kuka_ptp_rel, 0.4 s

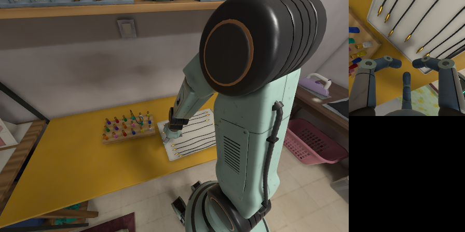R joints 4 9 140 27 9 153, 353 -14 112, 26 4 -96, -96 6 -26, 26, tips 0 -21 133, 18 11 133, -18 10 132. Torso joints 266. Base. Head -34 49. Camera 37 166 713, 55 -37 -75, -56 -83 0

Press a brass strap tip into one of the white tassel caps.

PTP_REL {A1 2.68, A2 14.11, A3 -6.62, A4 3.57, A5 5.51, A6 3.03}
GRIP(26.1)
